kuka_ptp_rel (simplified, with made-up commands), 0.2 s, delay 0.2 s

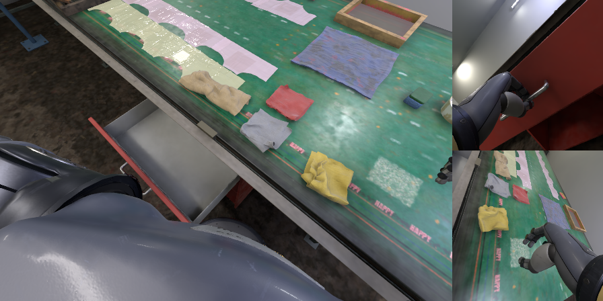R joints 118 103 -105 130 101 -67 -12, 369 -347 1002, 0 0 -100, 77 64 0, 31, tips 15 24 124, 24 69 126, 6 70 125, -10 40 66, -21 39 59. L joints 8 68 -117 76 79 98 -15, 179 430 653, 68 -20 -71, -65 29 -70, 0, tips 15 -39 123, 17 -54 125, 4 -54 125, -13 -57 122, -29 -52 110. Torso joints 654. Base. Head 22 62. Camera 110 25 1346, 43 18 -88, 38 -93 0

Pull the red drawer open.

R: PTP_REL {A1 0.00, A2 0.06, A3 -0.01, A4 -0.04, A5 0.04, A6 0.00, A7 -0.10}
R: GRIP(31.0)
L: PTP_REL {A1 -0.57, A2 0.03, A3 -0.03, A4 0.03, A5 0.37, A6 0.11, A7 0.09}
